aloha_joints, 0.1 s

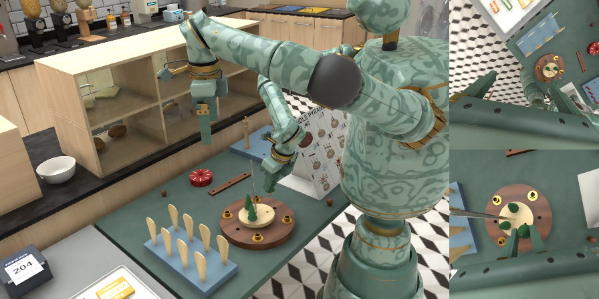R joints 97 -2 -112 104 -138 100 -61, 375 22 157, 27 -18 -94, -65 -76 -4, 24. L joints 135 38 -113 78 162 -123 79, 507 267 480, 0 0 -100, 0 -100 0, 110. Torso joints 368. Base. Camera 374 1057 853, 12 -87 -48, -99 -9 -7
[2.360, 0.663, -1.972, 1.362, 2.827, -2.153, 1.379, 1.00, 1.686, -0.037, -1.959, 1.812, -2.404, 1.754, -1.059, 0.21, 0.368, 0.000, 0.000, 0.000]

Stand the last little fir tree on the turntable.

[2.361, 0.663, -1.972, 1.362, 2.828, -2.153, 1.380, 1.00, 1.622, -0.063, -2.046, 1.764, -2.484, 1.674, -1.096, 0.00, 0.368, 0.000, 0.000, 0.000]
